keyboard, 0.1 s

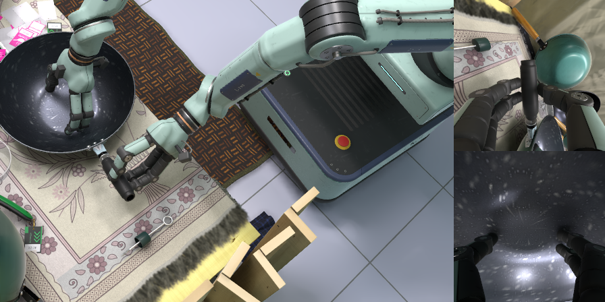R -226 1236 661, -29 92 -26, 54 -6 -84, 114, tips 0 -73 176, 15 63 178, -15 65 178. L -61 1149 447, -70 41 -58, -48 -87 -3, 24, tips 0 24 176, 15 -22 178, -15 -23 178. Camera 1263, 14 90 41, 99 -15 0

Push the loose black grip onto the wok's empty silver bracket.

R> z7 thumb 0 2 0 index 0 1 0 L> d3 r1 s4 x15
